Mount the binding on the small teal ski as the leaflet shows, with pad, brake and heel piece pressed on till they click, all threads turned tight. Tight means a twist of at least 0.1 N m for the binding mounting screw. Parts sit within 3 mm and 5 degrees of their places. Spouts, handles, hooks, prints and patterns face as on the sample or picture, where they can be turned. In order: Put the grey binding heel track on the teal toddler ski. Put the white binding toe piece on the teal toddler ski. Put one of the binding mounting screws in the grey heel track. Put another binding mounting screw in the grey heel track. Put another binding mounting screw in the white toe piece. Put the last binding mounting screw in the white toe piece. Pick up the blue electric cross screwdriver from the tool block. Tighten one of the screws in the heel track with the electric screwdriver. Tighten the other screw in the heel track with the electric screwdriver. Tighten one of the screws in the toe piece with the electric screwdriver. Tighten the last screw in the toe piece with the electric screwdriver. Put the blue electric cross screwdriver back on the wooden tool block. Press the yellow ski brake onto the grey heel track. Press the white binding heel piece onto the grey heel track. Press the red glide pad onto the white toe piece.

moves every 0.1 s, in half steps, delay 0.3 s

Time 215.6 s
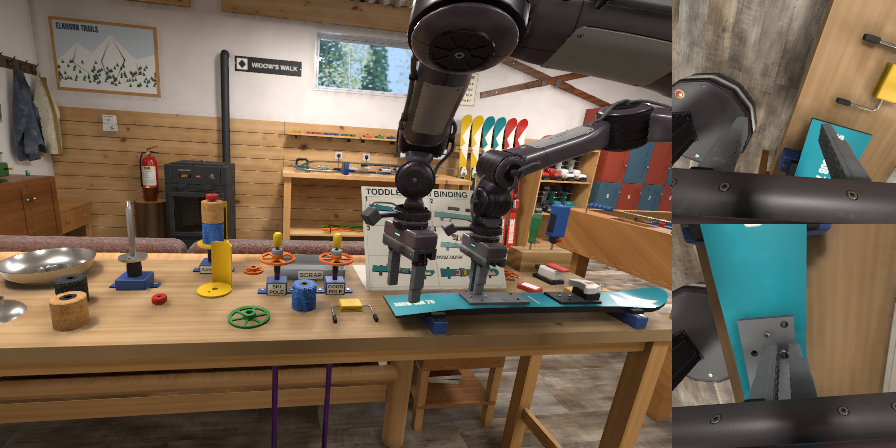C514 R589582432501600500485500599009e657482436 L537569397500600500465500594068e529469329

hold
hold
hold
R504488498
R508470500
R530468509
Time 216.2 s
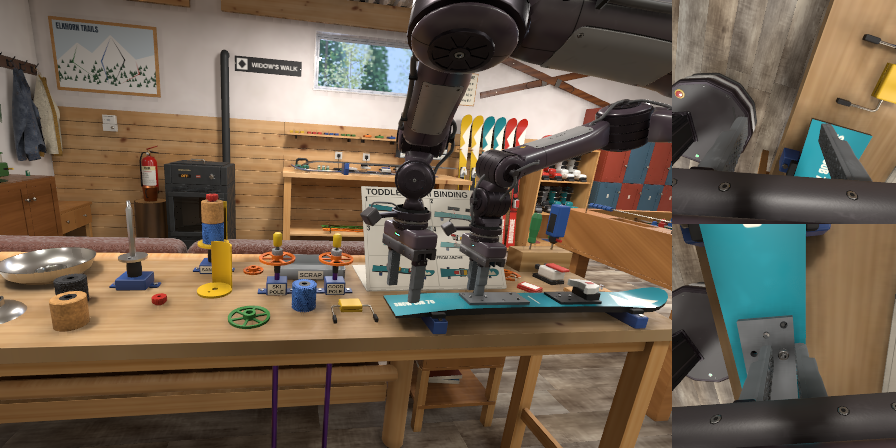C514 R589582432501600500485500599020e656482435 L537569397500600500465500594068e529469329

R564480525
R590490538
R603498542
R605500540
R603500539500500500500
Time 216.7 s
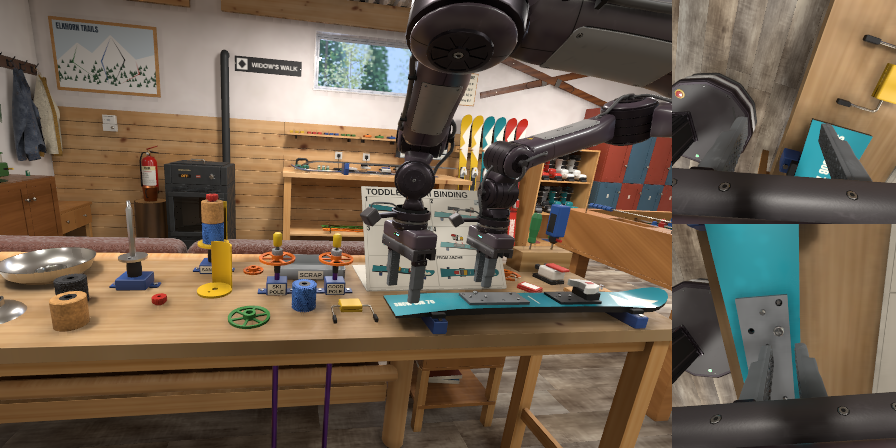C514 R598577436501600501485499599020e668478443 L537569396500600500465500594068e529469329

R602500541
R602500541e590486516
R603500542e591486508
R603502542e586490501
R603502542
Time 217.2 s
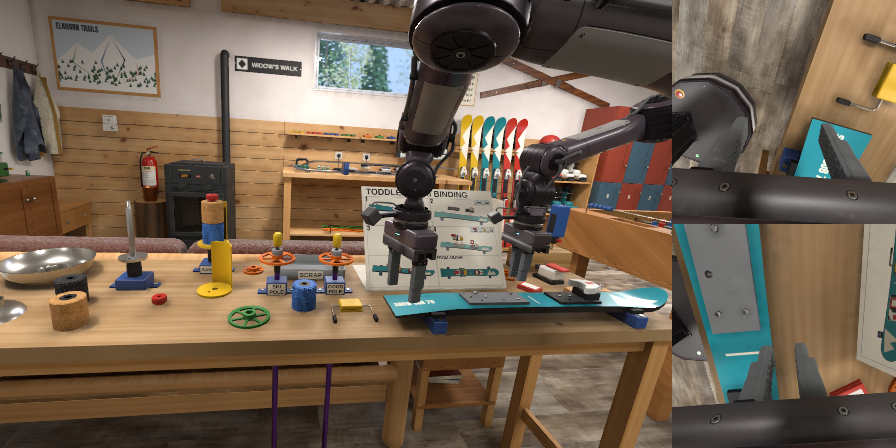C514 R626577447500600501485500599020e695475451 L537569397500600500465500594068e529469329

R602500541
R603500539
R603502542
R602502541
R602502541
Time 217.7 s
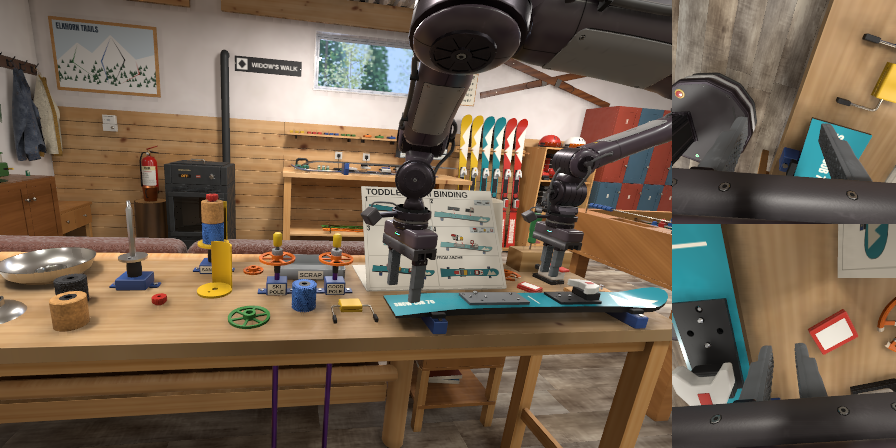C514 R654577459500600500485500599020e721473449 L537569397500600500465500594068e529470329

R597508539
R589520537e550522476
R567530528e535530483
R537534513e517528494
R513528504e497518503
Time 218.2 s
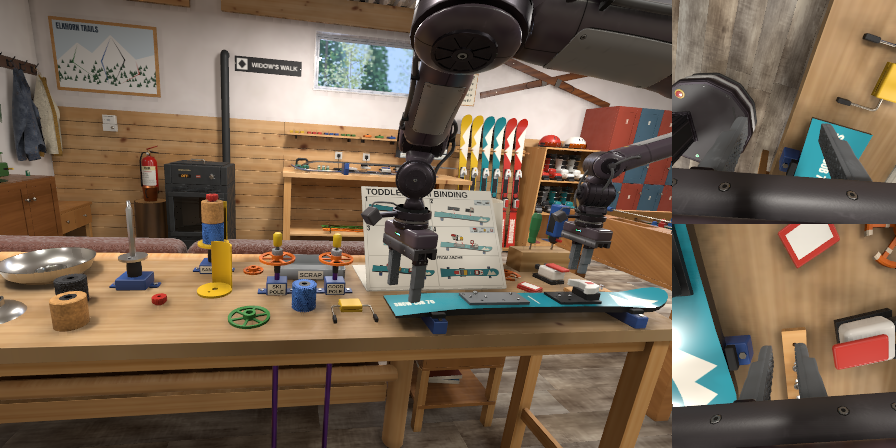C514 R681579471500600500485500599020e741475442 L538569397500600500465500594068e529470329

R503512500e493508504
Re496500504
hold
hold
R500512497
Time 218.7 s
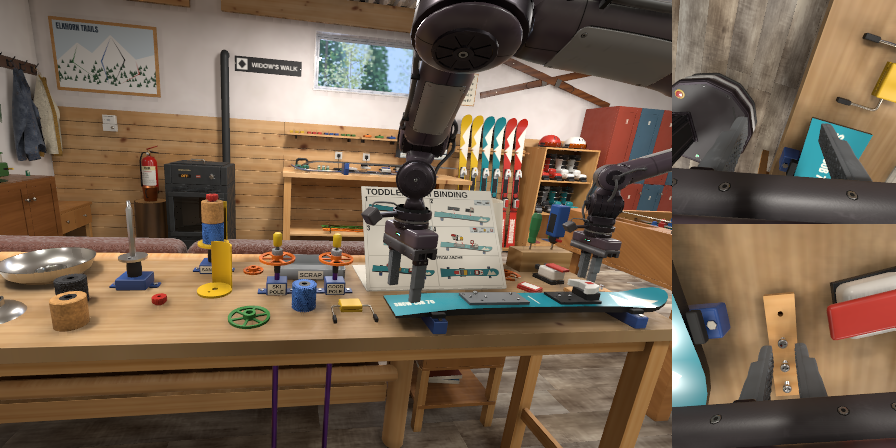C514 R688586474501600500485500599020e743479441 L538569397500600500465500594068e529469329

R500522497499500501500
R500524497
R500520497
hold
R503502497
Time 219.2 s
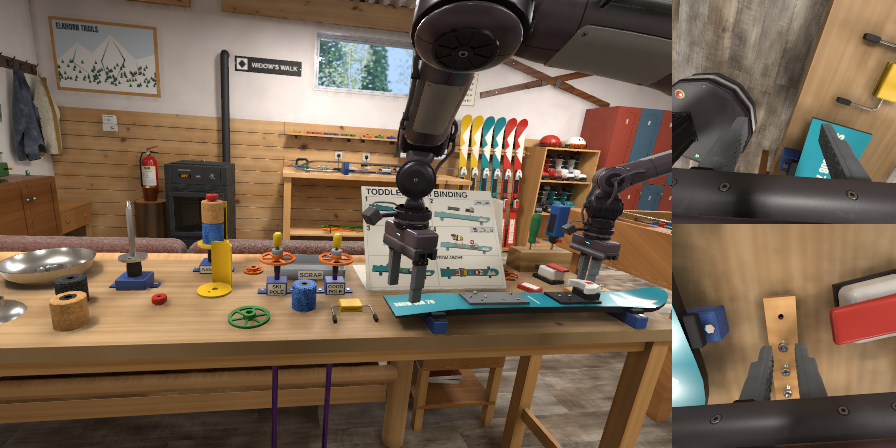C514 R688590474500600500485500599020e742481441 L538569397500600500465500594068e529469329

hold
hold
R501498499501502501480
hold
R500498497500500500500
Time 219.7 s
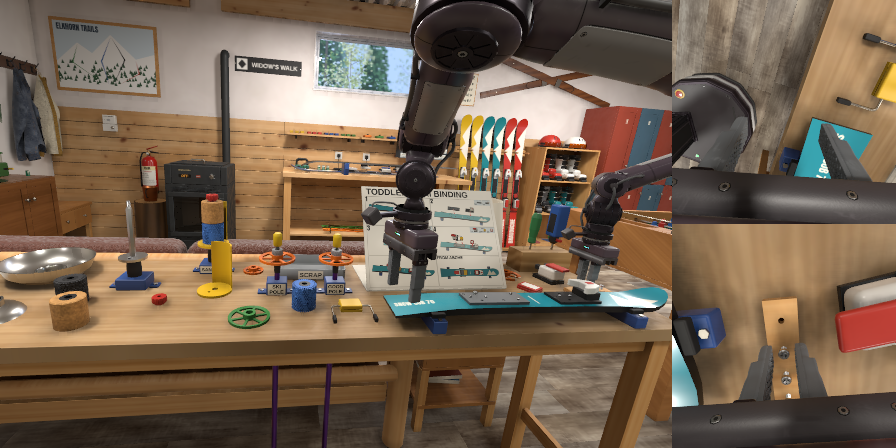C514 R688591474500600500485500599020e742481441 L538569397500600500465500594068e529469329

hold
hold
hold
R501496499
R501480499
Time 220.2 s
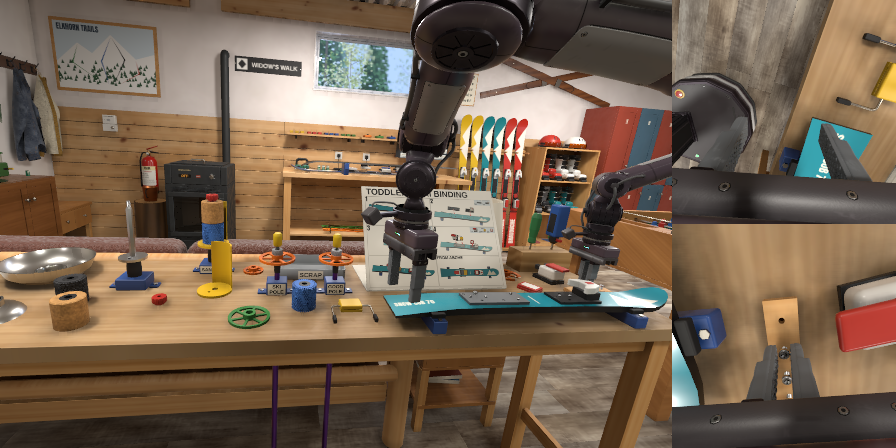C514 R688591474500600500486500599010e742481441 L538569397500600500465500594068e529469329

R499458499
R494432495
R486416489
R457426476
R428448463e458476524
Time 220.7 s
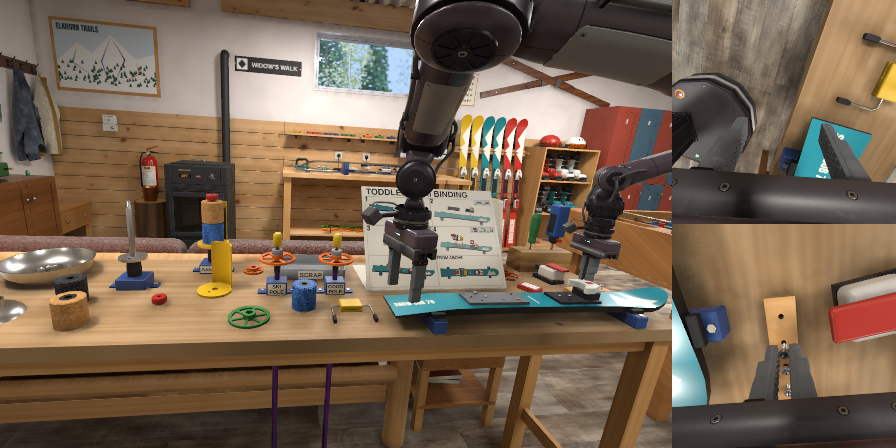C514 R687583474500600500486500599009e744479440 L538569397500600500465500594068e529469329

R411472455
R405490452
R404500448
R404500448
R405498449
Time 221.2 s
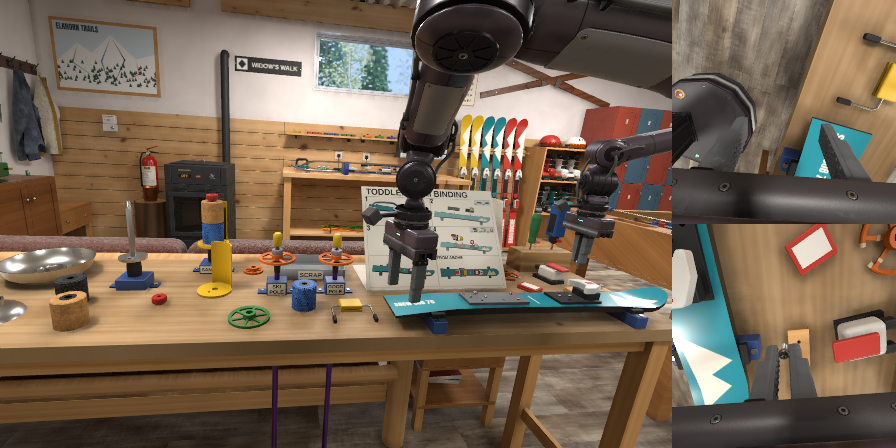C514 R665571463500600500486500599009e734474445 L537569397500600500465500594068e529470329

R405500449
R404500451
R404502451e394490508
R405502449e387478498
R406502451
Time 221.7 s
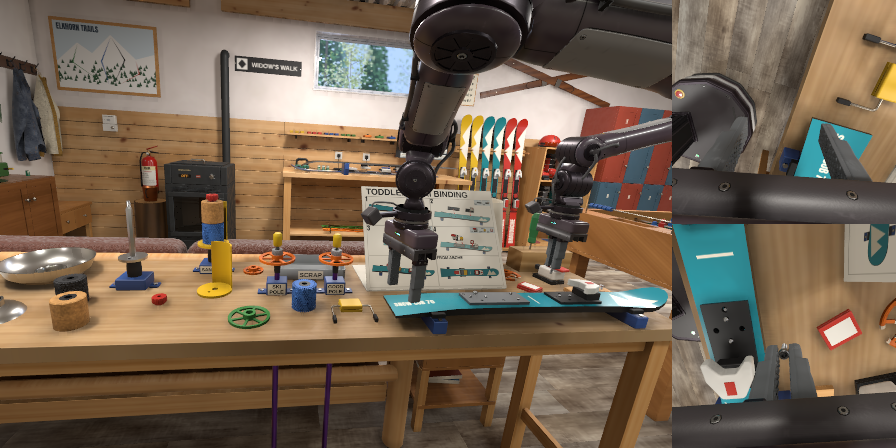C514 R641571450500600500486500599009e710475451 L537569397500600500465500594068e529470329

R406504451
R406504451
R406504451
R406504451
R411506455
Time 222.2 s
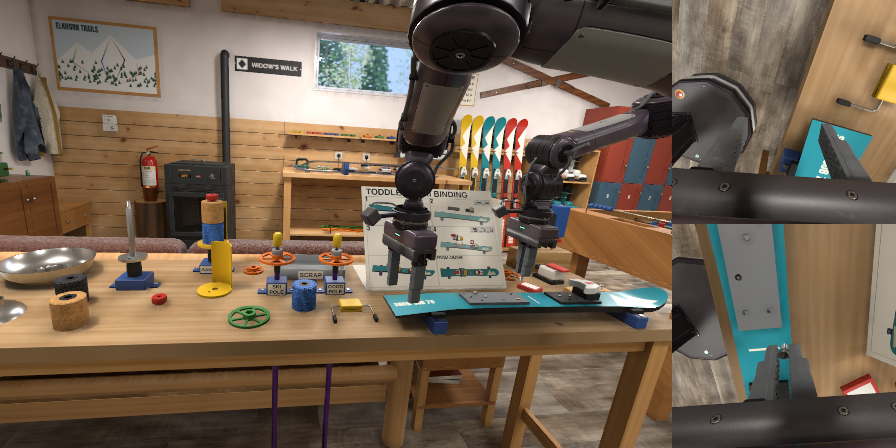C514 R612572435500600500486500599009e682475449 L537569397500600500465500594068e529469329

R419508457e413494449
R445514471
R473516485
R491510495
R501502499
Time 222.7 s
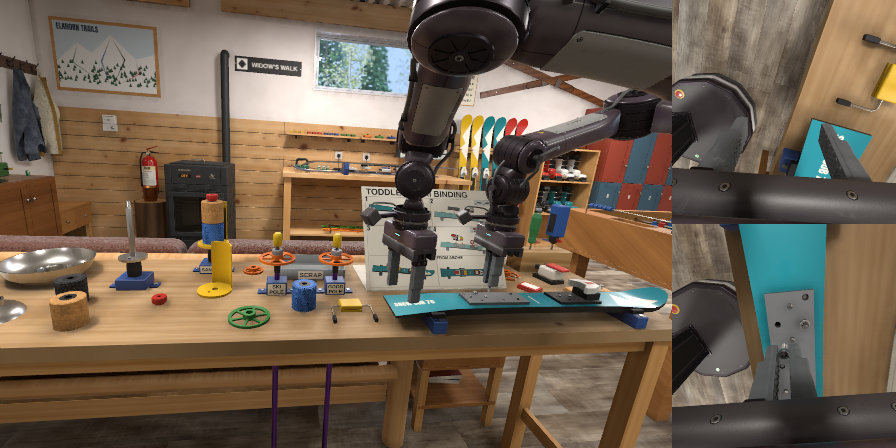C514 R591576425500600500486500599009e659476437 L537569396500600500465500594068e529470329

hold
hold
R501504499
R500508497501500499500
R503508497
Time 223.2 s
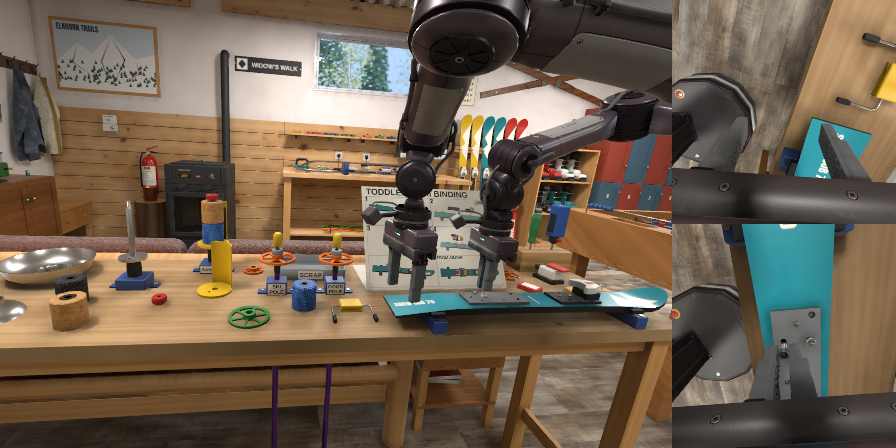C514 R590577425500600500486500599009e658477436 L537569397500600500465500594068e529470329

R504506498
R504508498
R503510500
R503510500
R503508500
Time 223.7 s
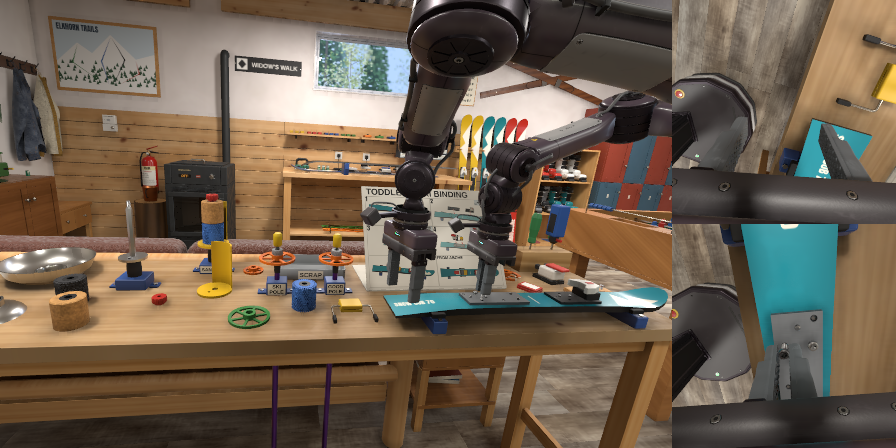C514 R590579424500600501486500599009e657479436 L537569397500600500465500594068e529470329

R503508497
R503506497
R503504500
R503500500
hold
